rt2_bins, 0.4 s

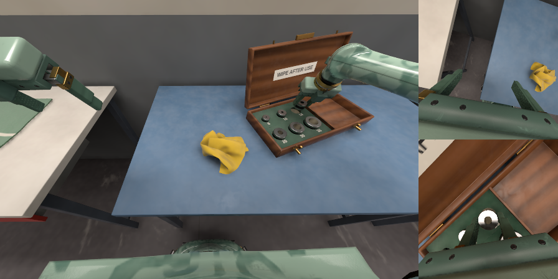R 623 -402 79, 36 -7 -93, -19 -98 0, 41. L 408 280 262, 34 0 -94, 0 -100 0, 110. Base. Camera 170 -3 444, 60 -2 -80, -4 -100 0

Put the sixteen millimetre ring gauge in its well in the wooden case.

0 131 129 111 128 128 128 184 128 128 128 128 128 128 0 128 128 128
